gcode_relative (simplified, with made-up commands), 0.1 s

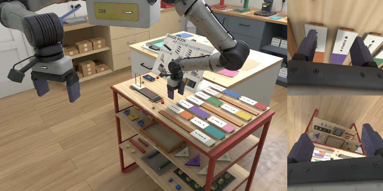R 594 57 438, 0 0 -100, 0 -100 0, 94. L -100 240 79, 0 0 -100, -85 53 0, 67. Base. Camera 1046 479 757, -81 -31 -51, -34 94 -3

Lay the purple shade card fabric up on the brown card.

T2 G91 G1 X7.6 Y22.2 Z0.1
